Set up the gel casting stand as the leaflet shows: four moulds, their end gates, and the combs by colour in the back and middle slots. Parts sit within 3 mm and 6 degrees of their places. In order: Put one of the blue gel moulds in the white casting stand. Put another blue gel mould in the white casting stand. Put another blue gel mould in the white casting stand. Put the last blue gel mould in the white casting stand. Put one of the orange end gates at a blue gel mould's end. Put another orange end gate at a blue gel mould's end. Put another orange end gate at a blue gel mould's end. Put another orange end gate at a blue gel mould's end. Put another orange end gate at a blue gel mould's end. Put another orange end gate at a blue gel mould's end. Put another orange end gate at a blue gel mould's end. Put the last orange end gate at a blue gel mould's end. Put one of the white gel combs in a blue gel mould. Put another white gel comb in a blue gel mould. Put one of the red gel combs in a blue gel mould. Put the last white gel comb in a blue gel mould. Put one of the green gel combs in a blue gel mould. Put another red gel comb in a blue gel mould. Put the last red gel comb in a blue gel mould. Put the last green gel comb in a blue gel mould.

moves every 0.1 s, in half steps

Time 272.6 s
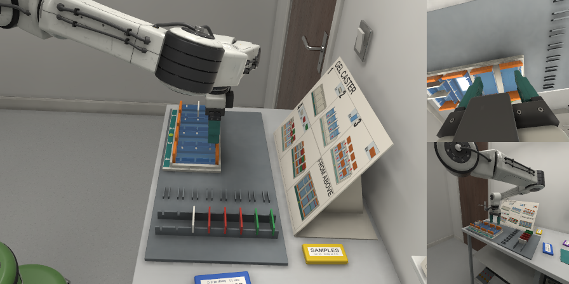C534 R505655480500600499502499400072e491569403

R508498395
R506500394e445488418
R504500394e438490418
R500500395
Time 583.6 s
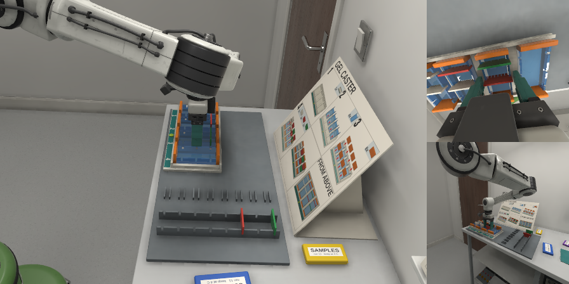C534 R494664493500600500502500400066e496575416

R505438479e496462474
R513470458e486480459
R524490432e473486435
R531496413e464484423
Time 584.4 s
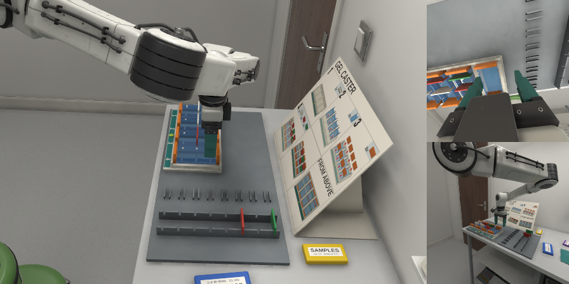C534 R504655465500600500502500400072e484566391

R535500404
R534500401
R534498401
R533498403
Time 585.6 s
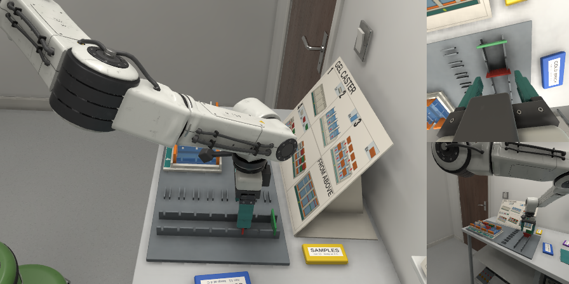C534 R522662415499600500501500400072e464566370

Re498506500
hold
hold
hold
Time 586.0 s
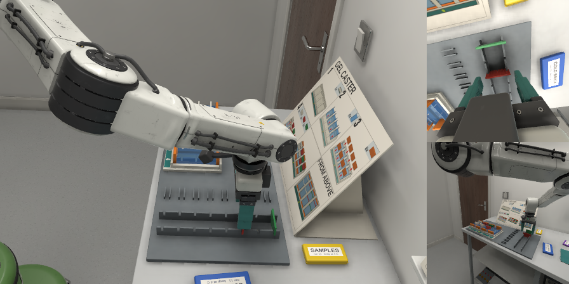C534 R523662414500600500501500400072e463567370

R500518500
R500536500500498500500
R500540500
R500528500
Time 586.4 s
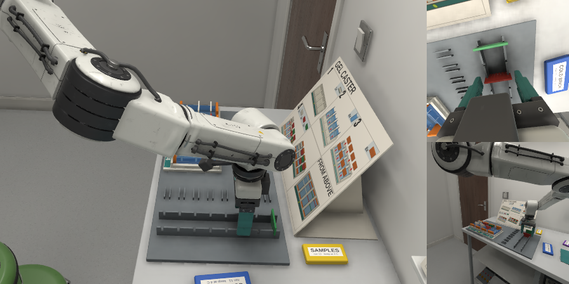C534 R523668414500600500502500400072e464570371

R500516500
hold
hold
R500498500500500500477
hold
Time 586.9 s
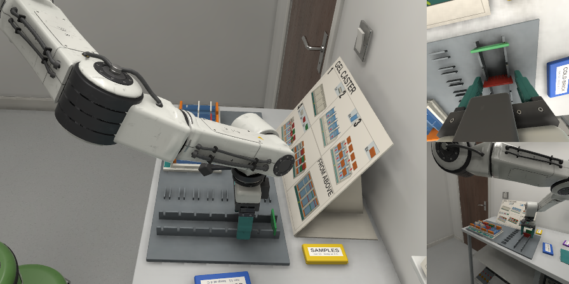C534 R523670414500600500502500400072e464572372

hold
hold
hold
hold
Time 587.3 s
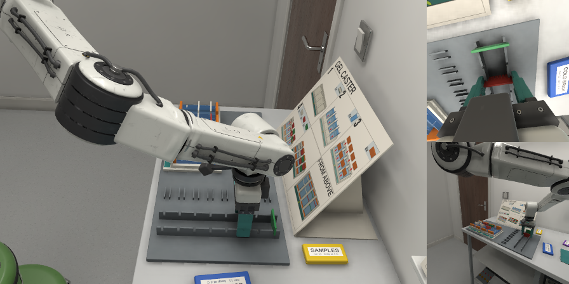C534 R523670414500600500502500400059e464572372

hold
hold
R500494500
R500490500
R500488500
hold
R500486500
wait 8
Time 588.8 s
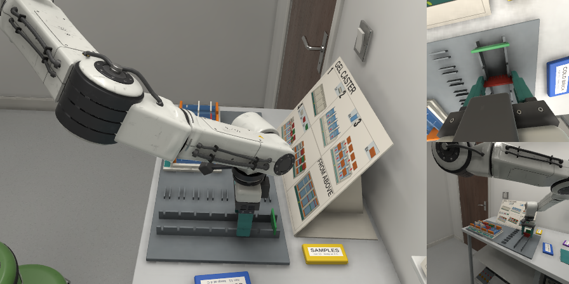C534 R523669414499600500502500400059e464571372

hold
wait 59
R500486500
hold
hold
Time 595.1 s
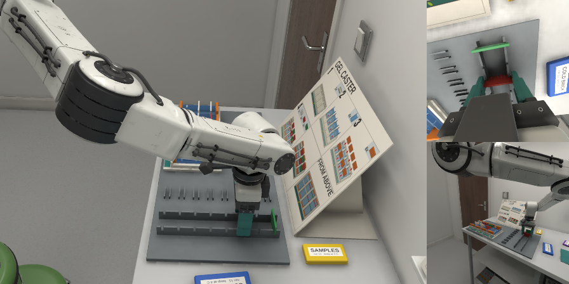C534 R523669414499600500502500400059e464571372

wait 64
R498488500
hold
hold
hold
hold
hold
hold
hold
hold
hold
hold
hold
hold
hold
hold
R500488500
hold
hold
hold
hold
hold
hold
hold
hold
hold
hold
hold
hold
hold
hold
hold
hold
hold
hold
hold
hold
hold
hold
hold
hold
hold
hold
hold
hold
hold
hold
hold
hold
hold
hold
hold
hold
hold
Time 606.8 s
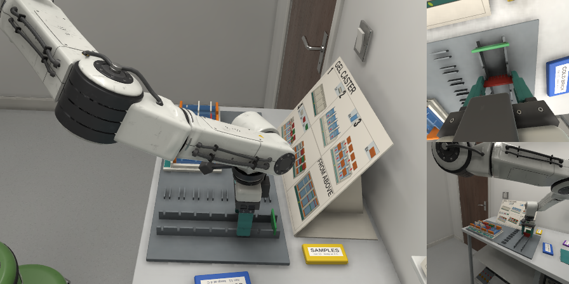C534 R523669414500600500502500400059e464571371

hold
hold
hold
hold
hold
hold
hold
hold
hold
hold
hold
hold
hold
hold
hold
hold
R500486500
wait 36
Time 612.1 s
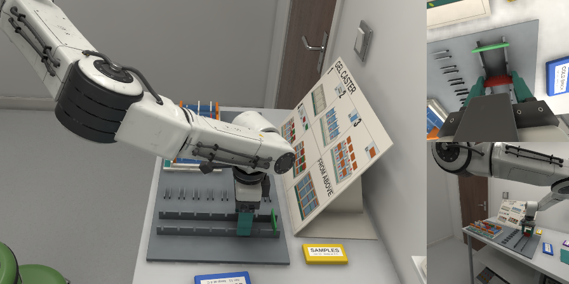C534 R523669414500600500502500400059e464571371

hold
hold
hold
hold
hold
hold
hold
hold
hold
hold
hold
hold
hold
hold
hold
hold
hold
hold
hold
hold
hold
hold
hold
hold
hold
hold
hold
hold
hold
hold
hold
hold
hold
hold
R498488500
hold
hold
hold
hold
hold
R500488500
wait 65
R500486500
hold
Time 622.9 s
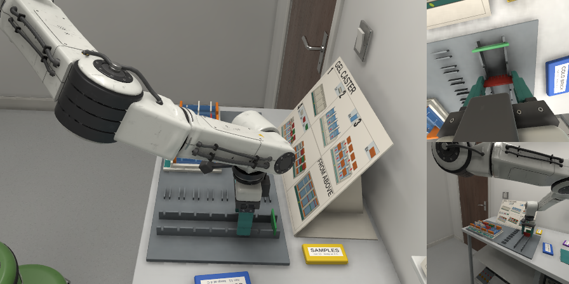C534 R523668414500600500502500400059e464571371

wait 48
R498488500
hold
hold
hold
hold
hold
hold
hold
hold
hold
hold
hold
hold
hold
hold
hold
R500488500
hold
hold
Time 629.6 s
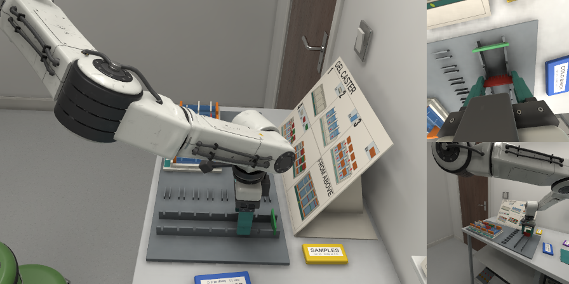C534 R523668414500600500502500400059e464570371

hold
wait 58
R500486500
hold
hold
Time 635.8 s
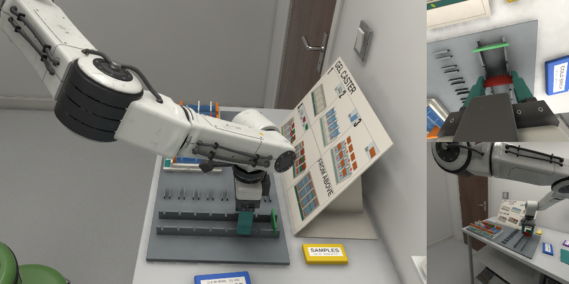C534 R523668414499600500502500400059e464570371

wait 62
R498488500
hold
hold
hold
hold
hold
hold
hold
hold
hold
hold
R500488500
hold
hold
hold
hold
hold
hold
hold
hold
hold
hold
hold
hold
hold
hold
hold
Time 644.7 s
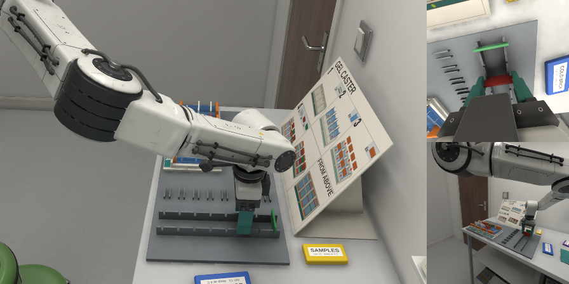C534 R523667414500600500502500400059e464570371

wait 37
R500486500
hold
hold
hold
hold
hold
hold
hold
hold
hold
hold
hold
hold
hold
hold
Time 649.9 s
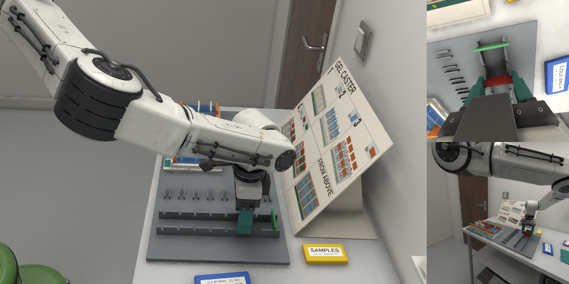C534 R523667414500600500502500400059e464570371

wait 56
R498488500
hold
hold
hold
hold
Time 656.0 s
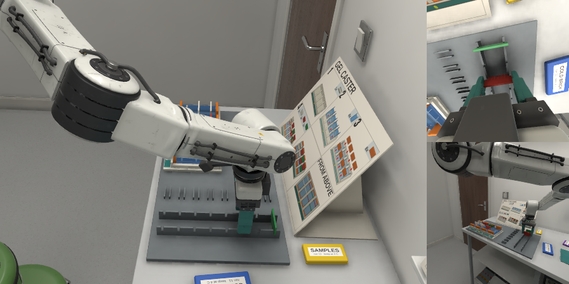C534 R523666414500600502502502400059e463570371

hold
hold
hold
hold
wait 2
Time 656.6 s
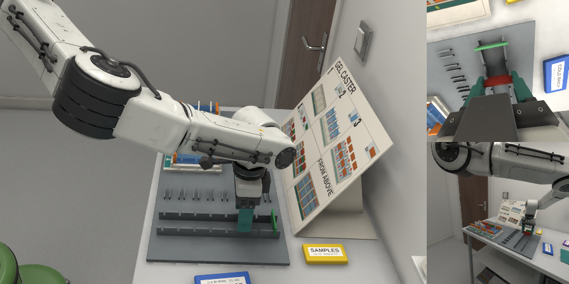C534 R523666414500600500502500400059e464569371

R500498500
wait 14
R500468502
R499440504
R494438515
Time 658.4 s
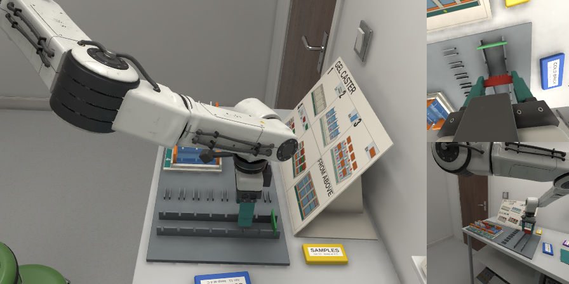C534 R523660415500600500502500400059e463565370

R487458534
R482476563
R476486587
R471496598
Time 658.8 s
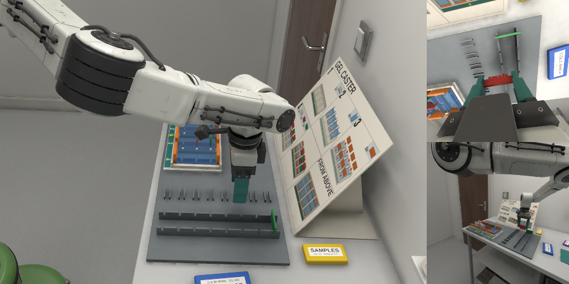C534 R519654426500600500502500400059e467561372

R471498598
R471500598e542512538
R470500600
R468500599
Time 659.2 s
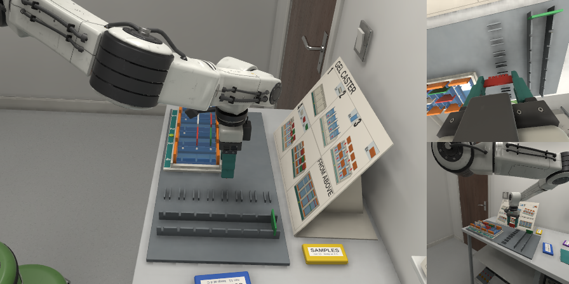C534 R513654446500600500502500400059e476562380

R470498600
R471500598
R472504594
R476512577
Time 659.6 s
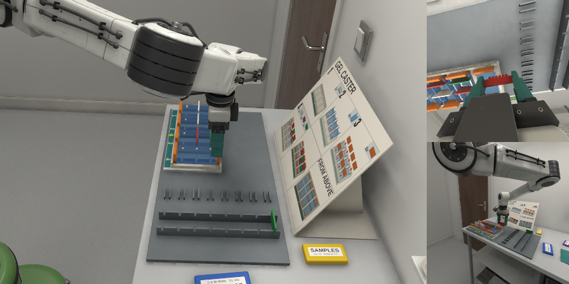C534 R506654466500600500502500400059e486564393

R482518555
R491514527
R498504510
hold
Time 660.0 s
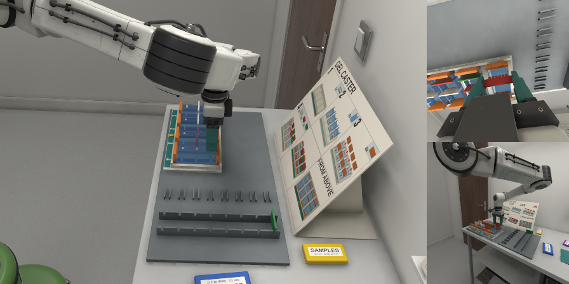C534 R504657474500600500502500400059e489567399

hold
hold
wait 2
R498514500
R498528500
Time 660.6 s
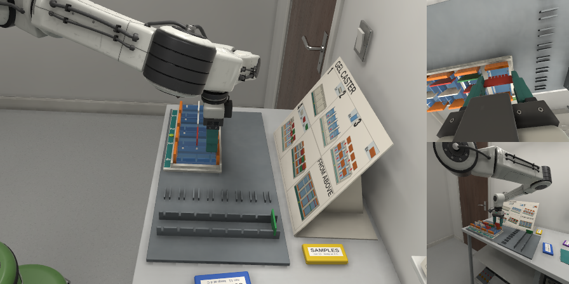C534 R504658474500600500502500400059e489567399

R498534500
R498528500
R498520500
R500512500
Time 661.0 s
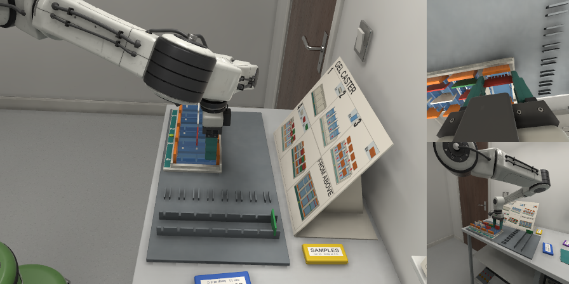C534 R504664474500600500502500400059e489571400

R502506500
R504504501
R502506500
R498506500
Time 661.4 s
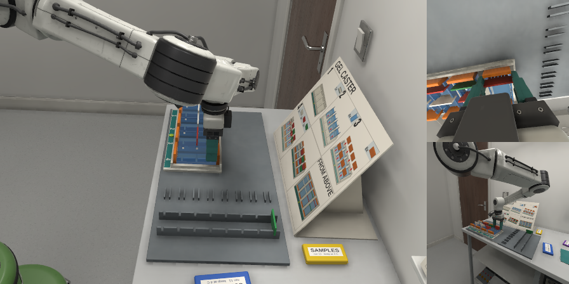C534 R504665474500600500502500400059e489572400

R498508500
R498508500
hold
hold
hold
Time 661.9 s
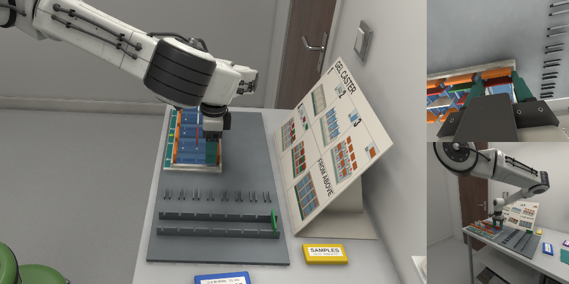C534 R504666474500600500502500400059e489573400

R500500500498500500510
R500500500498500500507
R500498500500500500500
hold
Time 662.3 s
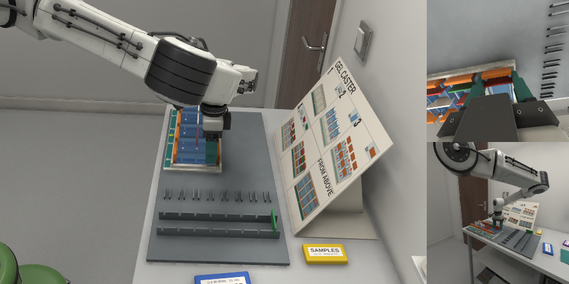C534 R504666474500600499502499400059e489573401

hold
R500500500
hold
hold
R500462500e498484491
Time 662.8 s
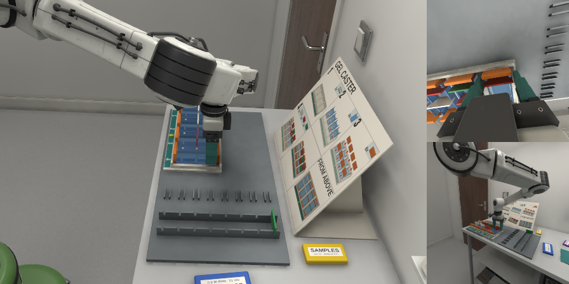C534 R504666474500600500502500400066e489573401

R501430496500500500506
R512438478
R525470457
R541490430
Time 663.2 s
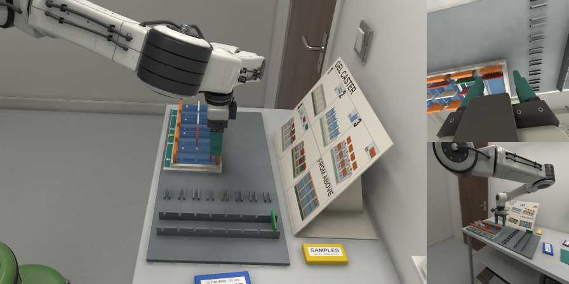C534 R507656468500600500502500400071e487566396

R551496412
R558498401
R559500399
R559500399500502500500
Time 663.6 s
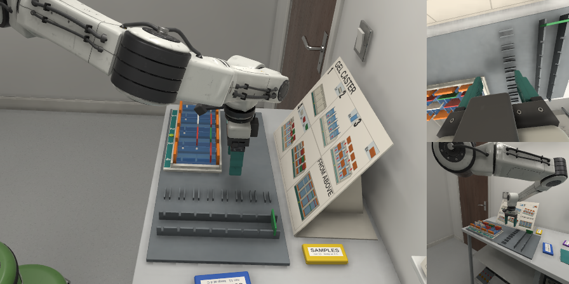C534 R520655448500600500502500400072e480564385

R558500401
R558500401
R558500401
R558504401
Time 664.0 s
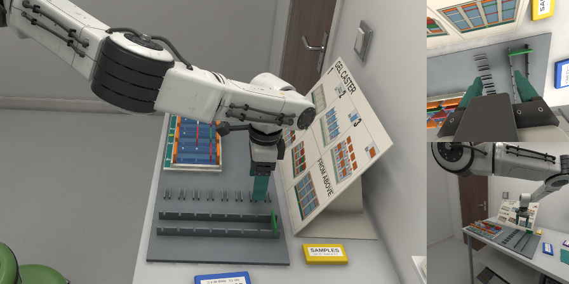C534 R531655430499600500501500400072e475564379

R555512407
R541528430
R525538457
R511528482
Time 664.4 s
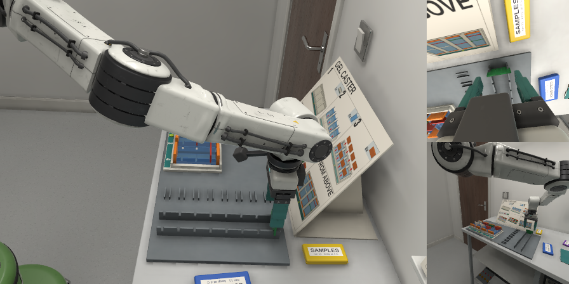C534 R540661415499600500501500400072e473569379

R503510495
hold
hold
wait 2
R500518502
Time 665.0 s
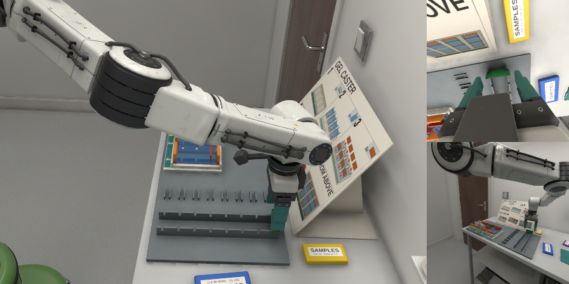C534 R540662415500600500501500400072e474570379

R500536502500498500500
R500540502
R500528500
R498516500
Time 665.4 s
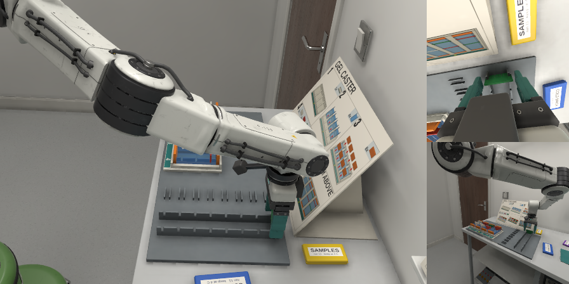C534 R540669415500600500502500400072e474574381

hold
hold
R500498500500500500477
hold
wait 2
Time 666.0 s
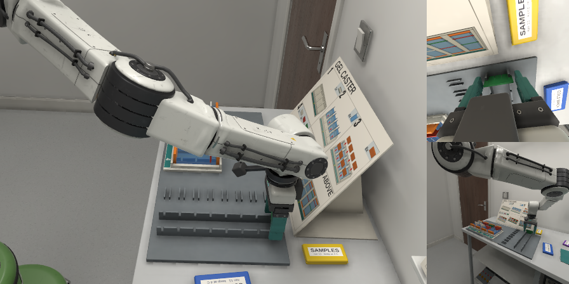C534 R540670415500600500502500400072e474575381

hold
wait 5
R500494502
R500490502
R500488502
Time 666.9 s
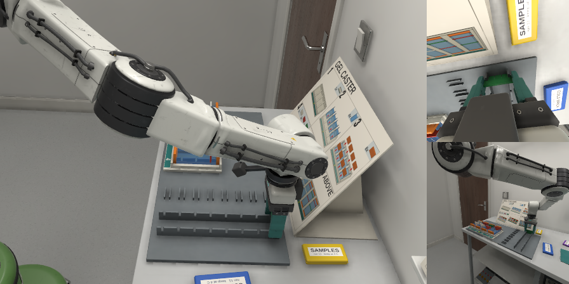C534 R540670415500600500502500400059e474574381

hold
R500486500
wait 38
R500488502
hold
hold
hold
hold
hold
hold
hold
hold
hold
hold
hold
hold
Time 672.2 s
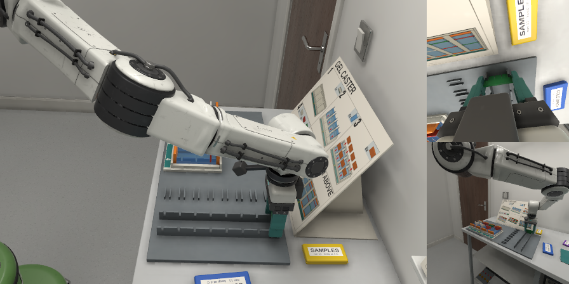C534 R540669415500600500502500400059e474574381

hold
hold
hold
hold
hold
hold
hold
hold
hold
hold
hold
hold
hold
hold
hold
hold
hold
hold
hold
hold
hold
hold
hold
hold
hold
hold
hold
hold
hold
hold
hold
R500488500
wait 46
R498488500
hold
hold
hold
hold
hold
hold
hold
hold
hold
hold
hold
hold
hold
hold
hold
R500488500
hold
hold
hold
hold
hold
hold
hold
hold
hold
hold
hold
hold
hold
hold
hold
hold
hold
hold
hold
hold
hold
hold
hold
hold
hold
hold
hold
hold
hold
hold
hold
hold
hold
hold
hold
hold
hold
hold
hold
hold
R500488500
hold
hold
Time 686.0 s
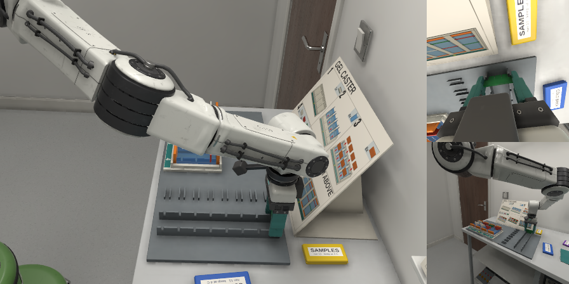C534 R540669415499600500502500400059e474574381

hold
hold
hold
hold
hold
hold
hold
hold
hold
hold
hold
hold
hold
hold
hold
hold
hold
hold
hold
hold
hold
hold
hold
hold
hold
hold
hold
hold
hold
hold
hold
hold
hold
hold
hold
hold
hold
hold
R500488500
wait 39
R500488500
hold
hold
hold
hold
hold
hold
hold
hold
hold
hold
hold
hold
hold
hold
hold
hold
hold
hold
hold
hold
hold
hold
R498488500
hold
hold
hold
hold
hold
hold
hold
hold
